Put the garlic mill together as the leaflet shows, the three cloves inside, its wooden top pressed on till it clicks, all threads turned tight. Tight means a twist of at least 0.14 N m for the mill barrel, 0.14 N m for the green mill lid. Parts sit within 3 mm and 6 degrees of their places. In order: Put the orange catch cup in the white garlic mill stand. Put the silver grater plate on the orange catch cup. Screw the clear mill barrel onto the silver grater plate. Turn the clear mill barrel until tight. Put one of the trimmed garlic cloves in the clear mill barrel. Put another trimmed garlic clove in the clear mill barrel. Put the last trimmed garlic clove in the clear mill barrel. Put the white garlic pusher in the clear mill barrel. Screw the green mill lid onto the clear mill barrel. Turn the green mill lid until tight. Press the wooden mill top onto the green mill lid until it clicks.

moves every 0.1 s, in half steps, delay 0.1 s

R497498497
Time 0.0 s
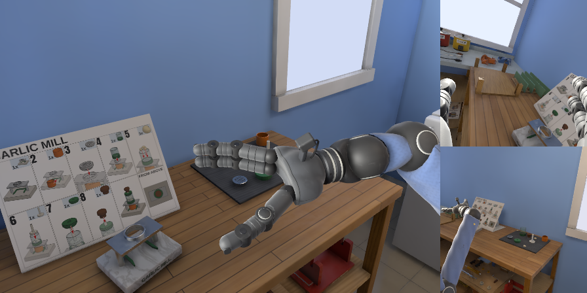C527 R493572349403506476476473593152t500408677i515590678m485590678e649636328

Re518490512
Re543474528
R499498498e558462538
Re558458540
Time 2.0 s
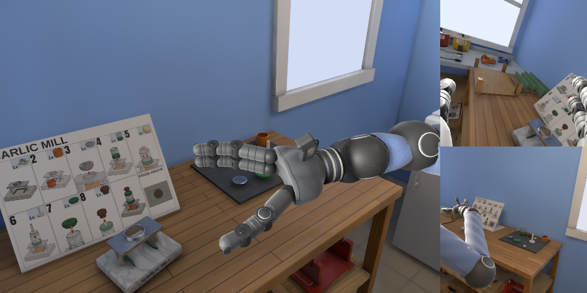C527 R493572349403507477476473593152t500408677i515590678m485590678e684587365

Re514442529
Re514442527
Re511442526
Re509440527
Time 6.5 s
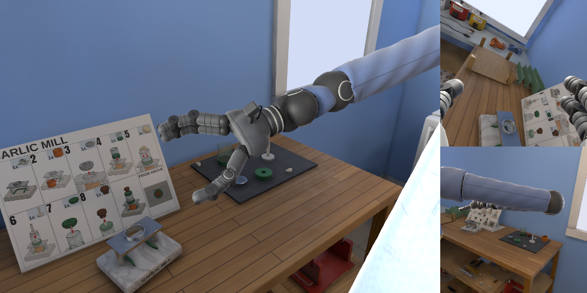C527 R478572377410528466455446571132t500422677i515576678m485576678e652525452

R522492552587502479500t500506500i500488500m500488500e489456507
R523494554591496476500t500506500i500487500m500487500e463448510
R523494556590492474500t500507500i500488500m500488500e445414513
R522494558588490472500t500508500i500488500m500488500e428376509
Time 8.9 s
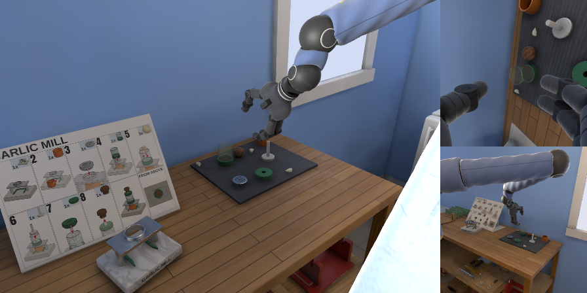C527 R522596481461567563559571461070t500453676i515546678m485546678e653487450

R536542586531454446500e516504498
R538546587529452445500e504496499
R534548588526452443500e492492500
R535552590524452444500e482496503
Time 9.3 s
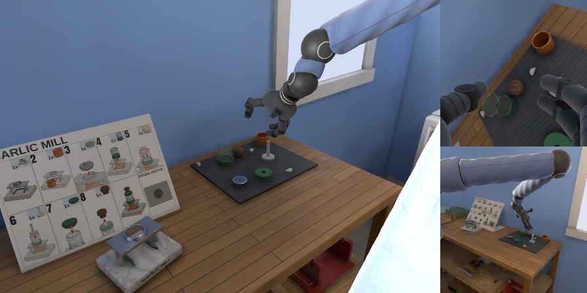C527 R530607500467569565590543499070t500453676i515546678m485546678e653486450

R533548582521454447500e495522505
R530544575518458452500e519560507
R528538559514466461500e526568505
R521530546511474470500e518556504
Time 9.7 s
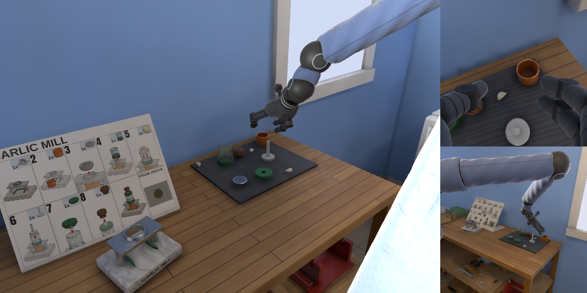C527 R536616515472571564595511529070t500453676i515546678m485546678e654494451

R509514525505486482500e507534502
R502504506e502518501
hold
R499496496500500500500
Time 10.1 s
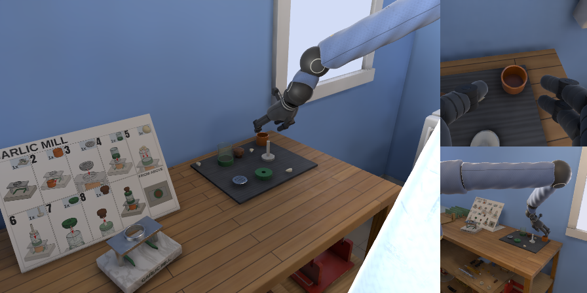C527 R539619520474572564593500538070t500453676i515546678m485546678e655498451

hold
R499498498
R497504505502500501500e507528502
R493510514504500501500e515550500
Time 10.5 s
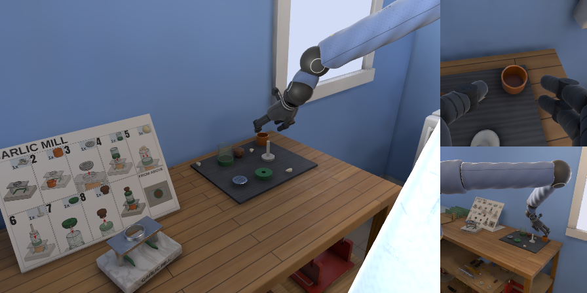C527 R538619521474572564593500538070t500453676i515546678m485546678e656499451

R490520523507500502500e505552503
R487528528507500504500
R487534528507500504500
R487540522507500502500
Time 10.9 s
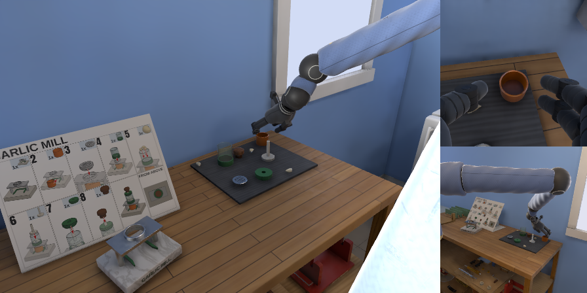C527 R536625526473569567593500538070t500453676i515546678m485546678e654508452

R490540517
R493542512
R496530507
R497516503
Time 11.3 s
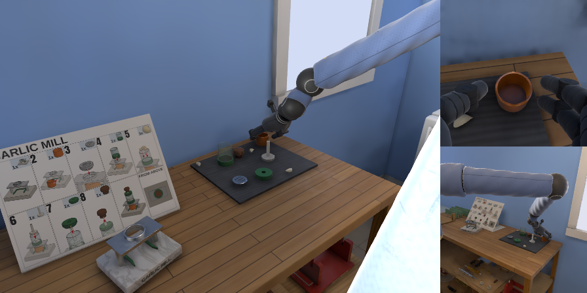C527 R535635531473568568593500537070t500453676i515546678m485546678e651514453

hold
hold
R499496496
hold
hold
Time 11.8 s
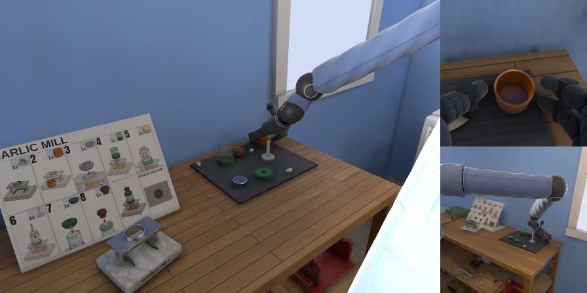C527 R534635531472567569593500538070t500453676i515546678m485546678e650514453

R497494497
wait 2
R499496496
hold
Rt500505500i500495500m500495500
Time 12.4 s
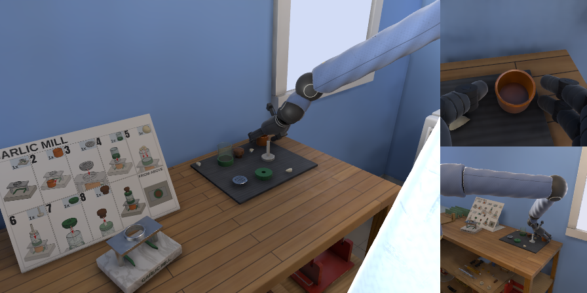C527 R534635531472567569593500538070t500453676i515546678m485546678e650514453

hold
Rt500505500i500495500m500495500
Rt500505500i500495500m500495500
Rt500505500i500495500m500495500
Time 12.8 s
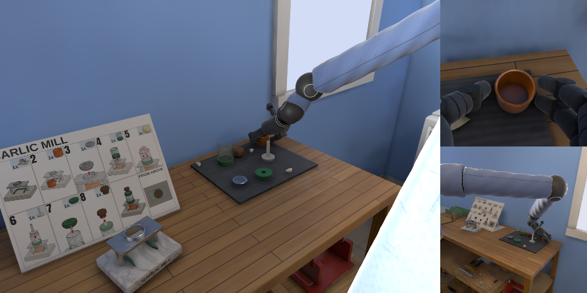C527 R534635531472567569593500538059t500458677i515540678m485540678e650514453

Rt500505500i500495500m500495500
Rt500505500i500495500m500495500
Rt500505500i500495500m500495500
Rt500505500i500495500m500495500
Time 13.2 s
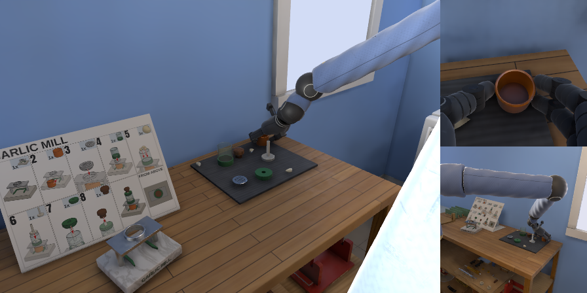C527 R534635531472567569593500538047t500465677i515534678m485534678e650514453

Rt500501500i500500501m500499500
Rt500504499i500497499m500498499
Rt500508497i500494498m500494498
Rt500513497i500490498m500491498
Rt500512497i500491498
R499494498i500491498m500491498
R499490498
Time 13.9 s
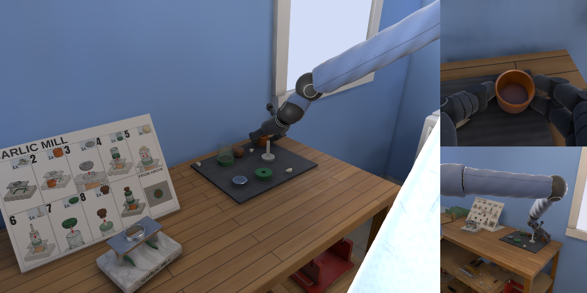C527 R534635531472567569593500538045t500466676i515534678m485533678e650514453

R499484496
R499476496
R499472498
R499476498
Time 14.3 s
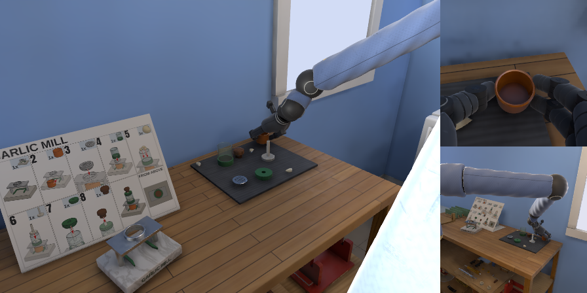C527 R534631531472567569593500538045t500466676i515534678m485533678e652512453

R499484498
hold
hold
hold
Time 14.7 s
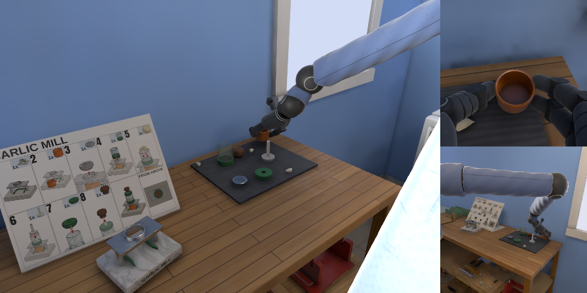C527 R534630531472567569593500538045t500466676i515534678m485533678e652511453

R498488494
R494478487502498499500
R486466471501496498500
R479458452499494498500
R467452424499490496500e496470499
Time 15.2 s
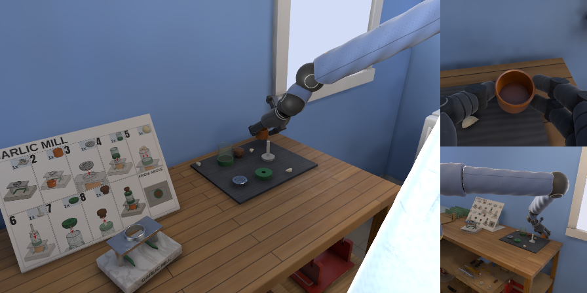C527 R532624525471567568592499540045t500466676i515534678m485533678e653508452

R457452402500486494500e484468502
R449450387500484494500e480466501
R447458382498484494500e476474502
R447464382498486494500e464480506
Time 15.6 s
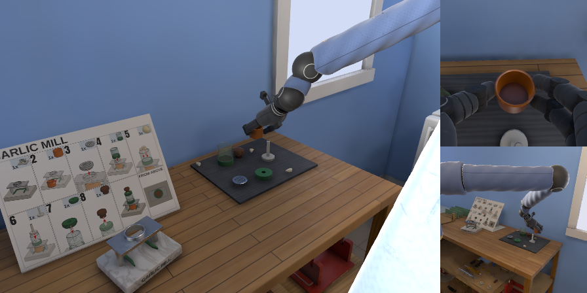C527 R522615503466568565587496550045t500466676i515534678m485533678e649500453

R450472383499486496500e458484507
R448474384499486498500e454484506
R450478383499488498500e446486506
R449482381499488498500e438490506
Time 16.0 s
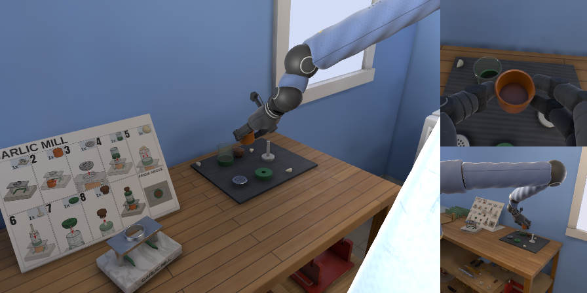C527 R513610482462569562582494557045t500466676i515534678m485533678e639496454

R449488381499488498500e429488505
R449492381498488499500
R449494379498488499500
R449496379498490501500
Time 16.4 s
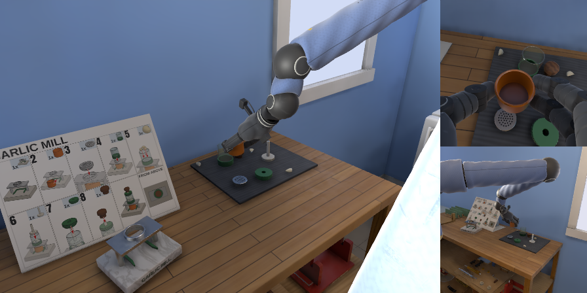C527 R502608458457570557577494564045t500466676i515534678m485533678e623494455

R449500379500490500500
R449502381500490500500e394502491
R449504381498490501500e389502487
R451508381499490502500e381506480
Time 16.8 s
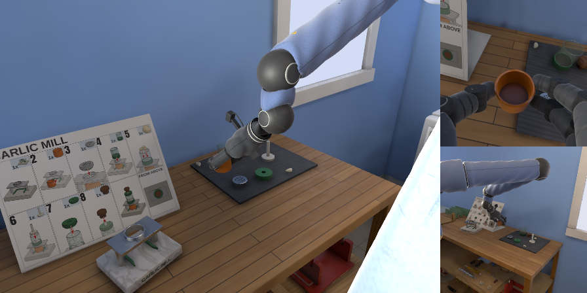C527 R492609433452570554571495570045t500466676i515534678m485533678e599494453

R451510381501490502500e377510473
R449516381501490502500e370512465
R448516384499492502500e368514457
R450520385499492502500
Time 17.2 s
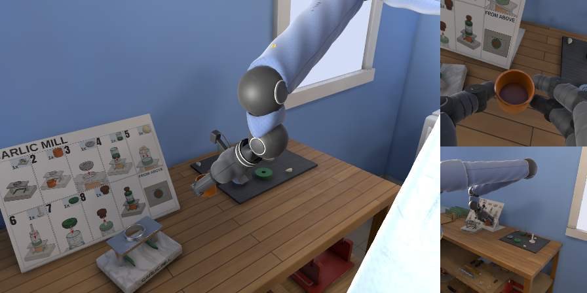C527 R480612406447569549566497575045t500466676i515534678m485533678e570495445

R450524383501492502500
R450528383501490502500
R449528387501492502500
R456528398501492502500
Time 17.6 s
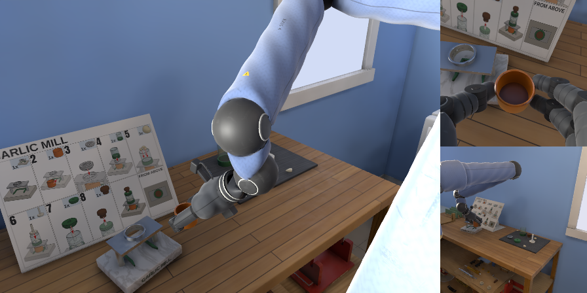C527 R470618385443568546561498579045t500466676i515534678m485533678e542501431

R462526411501494504500e417530437
R469520432499496504500e431502442
R478512450499496502500e442474445
R488506472e471478470
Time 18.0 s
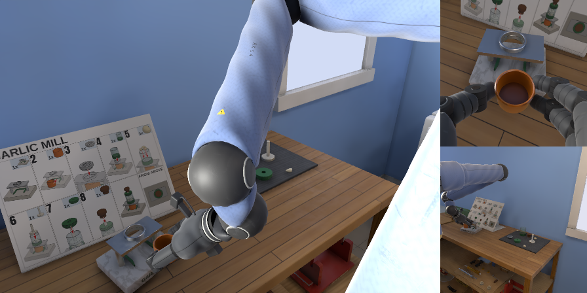C527 R462623367439567543558500582045t500466676i515534678m485533678e524502417

hold
hold
hold
hold
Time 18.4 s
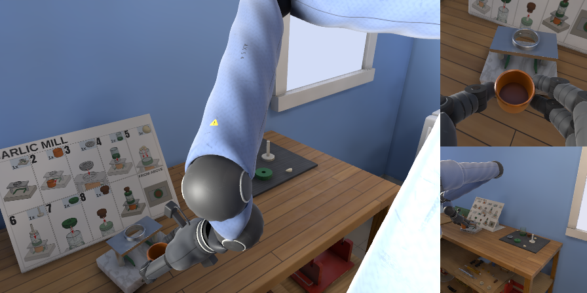C527 R461624366439567543558500582045t500466676i515534678m485533678e523501416

hold
R503498497
hold
hold
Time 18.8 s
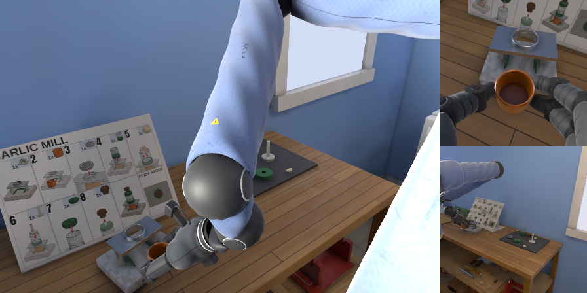C527 R461624366439567543557500582045t500466676i515534678m485533678e524501416

R501498498
hold
R499500498
R493506504
R487512512
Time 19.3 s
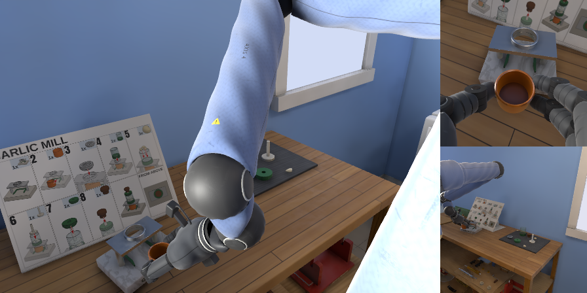C527 R461624367439567543557500582045t500466676i515534678m485533678e524501417

R479518522
R474522528
R476522525
R478518518500500500500
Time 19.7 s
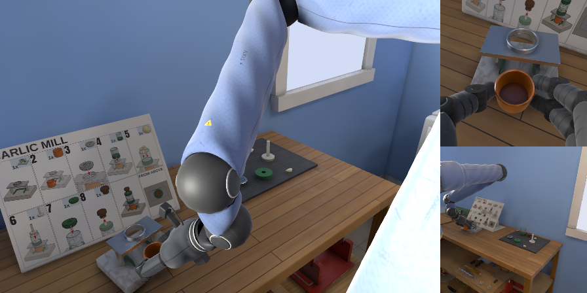C527 R456629372440567543558500582045t500466676i515534678m485533678e529506422

R484512510e520520521
R491506505t500508498i500493498m500493499e525524522
Rt500503500i500497500m500498500e520520520
Rt500499500i500501500m500501500
